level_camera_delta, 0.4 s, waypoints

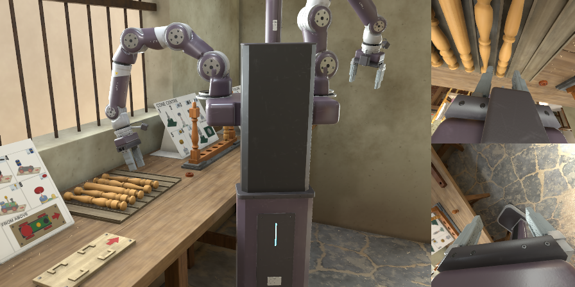R 582 165 1530, 1 96 27, 70 19 -69, 94. L -309 466 1423, 32 94 -13, 38 0 93, 44. Base. Camera 1378, 0 26 97, 100 1 0

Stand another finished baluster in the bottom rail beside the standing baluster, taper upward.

R500500500 L499511500500500500500 B500500500
